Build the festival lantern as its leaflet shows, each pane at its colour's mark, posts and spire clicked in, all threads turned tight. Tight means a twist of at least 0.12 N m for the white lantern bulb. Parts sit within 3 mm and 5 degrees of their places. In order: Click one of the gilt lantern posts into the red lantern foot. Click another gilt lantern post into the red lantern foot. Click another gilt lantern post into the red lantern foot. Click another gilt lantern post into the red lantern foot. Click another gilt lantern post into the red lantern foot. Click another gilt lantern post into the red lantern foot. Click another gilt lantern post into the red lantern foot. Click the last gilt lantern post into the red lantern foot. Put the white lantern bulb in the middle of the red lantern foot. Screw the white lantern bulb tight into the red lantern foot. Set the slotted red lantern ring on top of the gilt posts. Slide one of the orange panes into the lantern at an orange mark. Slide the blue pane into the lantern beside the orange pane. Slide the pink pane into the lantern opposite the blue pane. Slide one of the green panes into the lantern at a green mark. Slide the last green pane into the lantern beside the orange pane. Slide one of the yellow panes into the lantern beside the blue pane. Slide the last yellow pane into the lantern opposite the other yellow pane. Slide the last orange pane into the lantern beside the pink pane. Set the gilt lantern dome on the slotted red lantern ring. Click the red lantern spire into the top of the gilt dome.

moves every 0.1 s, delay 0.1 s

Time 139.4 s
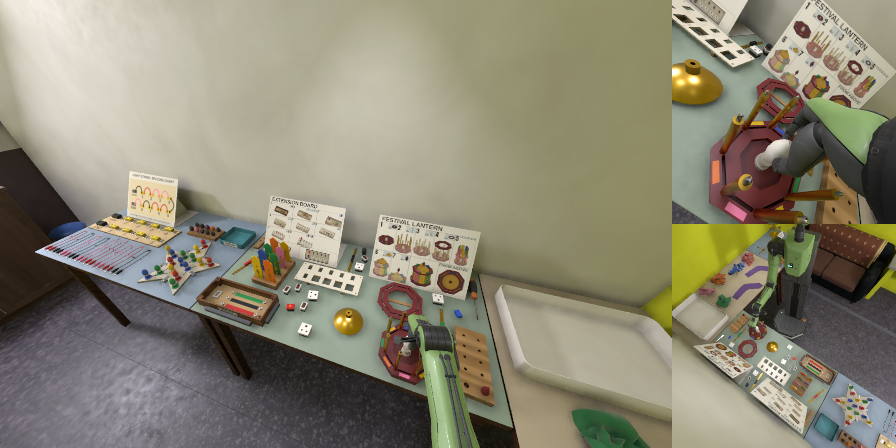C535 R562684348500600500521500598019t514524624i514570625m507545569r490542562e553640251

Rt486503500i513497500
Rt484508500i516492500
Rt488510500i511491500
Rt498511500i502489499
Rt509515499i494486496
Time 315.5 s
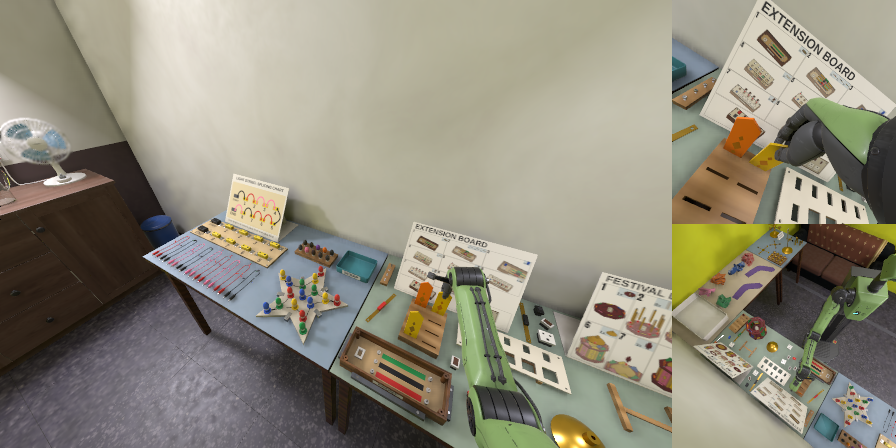C535 R595662376500600504551497586002t515538625i524555626m507555626r490540566e570622281

Rt501510496i499496498m499496497r500501498
Rt502516493i498494497m499494496r500500497
R500499500t502517493i498493497m499493496
R499492500t502516494r500500497
R499483500r500500497
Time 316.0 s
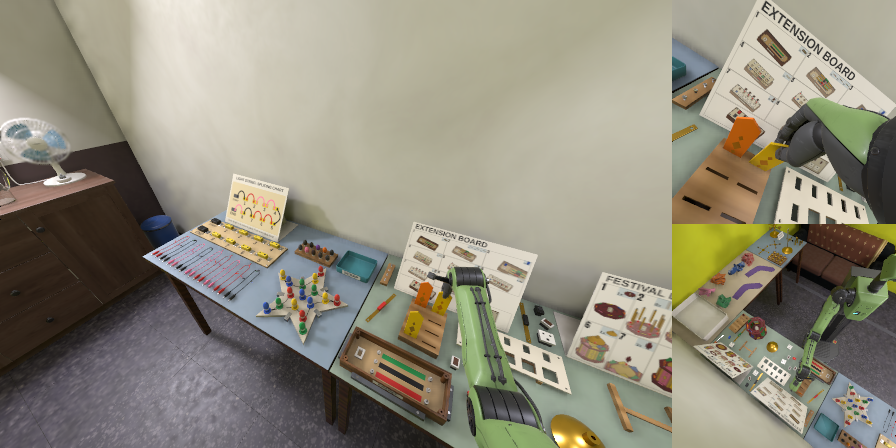C535 R595661376500600504551497586000t515540624i524554625m506554625r490540563e570622281

R500473501499501500500
R501466503498502501500r500501497
R501456504498503501500
R501447503498503501500
R501441501t501515494r500501498
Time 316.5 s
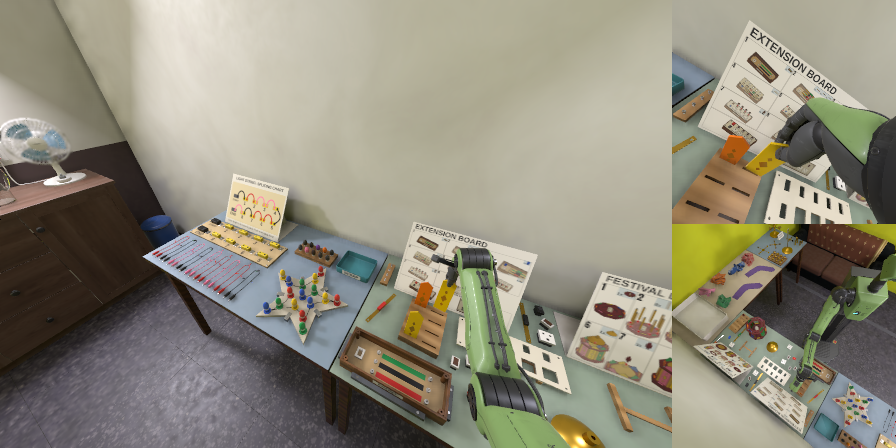C535 R596645377499600502554499584000t515540624i524554625m506554625r490541559e572618285

R500442500
R500449500
R500458500500500500500r500501498
R500470500
R500479500
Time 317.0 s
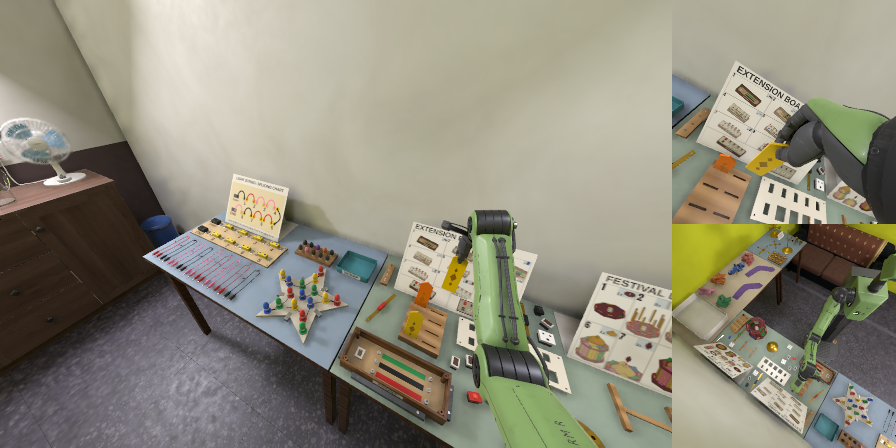C535 R596619377499600501555500584000t515540624i524554625m506554625r490543556e574608293

R500490500
R500496500
hold
hold
B500500497
B500500489
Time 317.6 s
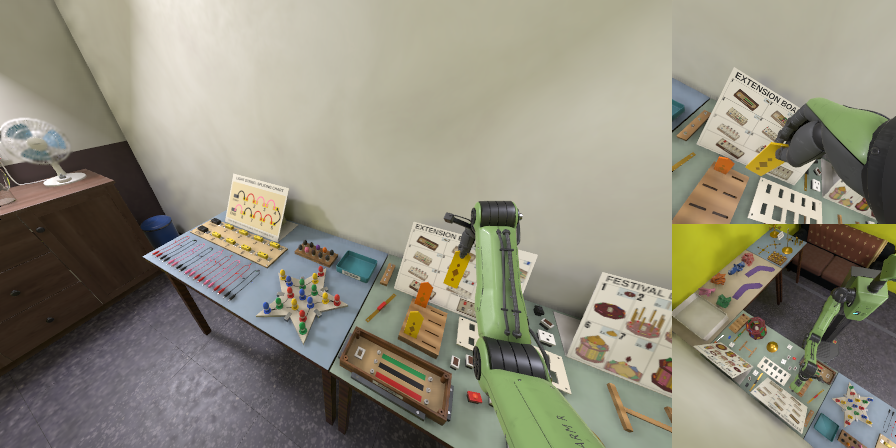C535 R596615377499600501555500584000t515540624i524554625m506554625r490543555e574606295

B500500482
B500500485
hold
hold
R498500501
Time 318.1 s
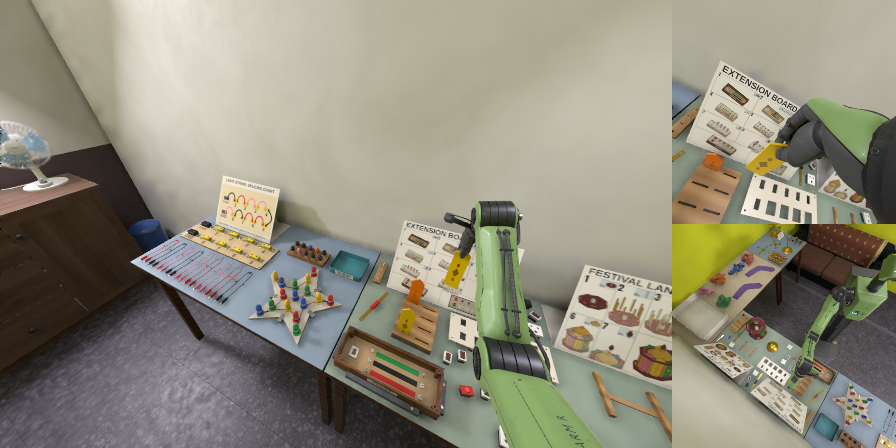C535 R596615377499600501555500584000t515540624i524554625m506554625r490543555e574606295

hold
hold
hold
R509504496499504501500
R520508491497510502500
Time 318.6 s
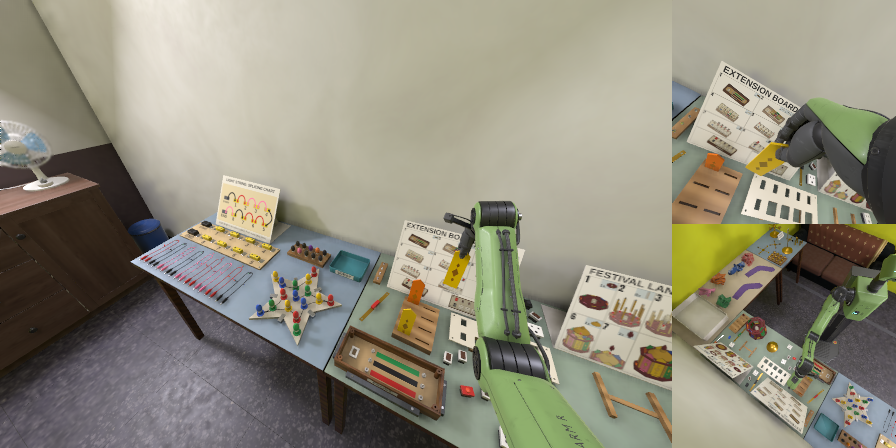C535 R596615377499600501555500584000t515540624i524554625m506554625r490543555e574606295

R536514483495517504500
R548517476495523505500
R554518470494526504500
R555516466494527504500
R554513463495528503500
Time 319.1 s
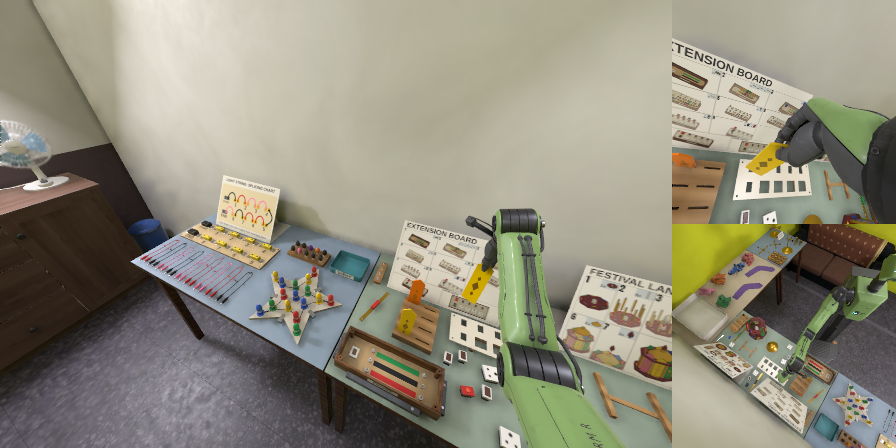C535 R614622368491599495577510562000t515540624i524554625m506554625r490543555e584604290

R554511461496529502500
R553509459496529501500
R552507457496529501500
R549505455497529499500
R547503453497529498500
